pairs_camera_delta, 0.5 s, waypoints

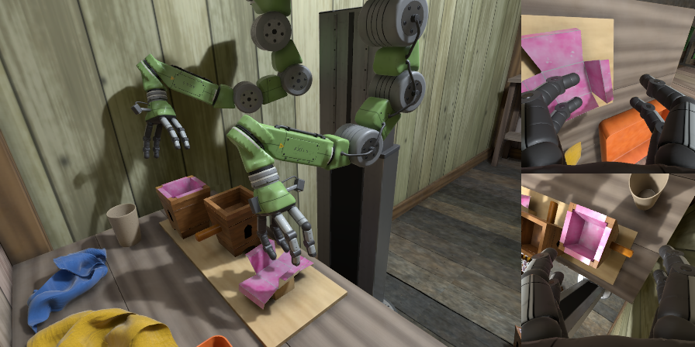R -291 -72 959, 17 99 -2, -81 15 57, 126, tips 18 -74 147, 18 74 147, -18 74 147, -18 -74 147. L 62 163 645, 33 94 1, 46 -15 -88, 76, tips 18 48 147, 18 -44 144, -18 -44 145, -18 40 148. Base. Camera 542, -8 -91 -41

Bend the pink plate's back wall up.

R: position x=+1 y=+0 z=+0 rotation rx=+0.0 ry=+0.0 rz=+0.1 | L: position x=+10 y=-17 z=+31 rotation rx=+7.3 ry=+35.5 rz=+15.5 grip=+1 thumb thumb_x=+1 thumb_y=+0 thumb_z=+0 index index_x=+0 index_y=+0 index_z=+0 middle middle_x=+0 middle_y=+0 middle_z=+0 ring ring_x=+0 ring_y=+6 ring_z=-2 | base forward=+0 left=+0 turn_left=+0.0
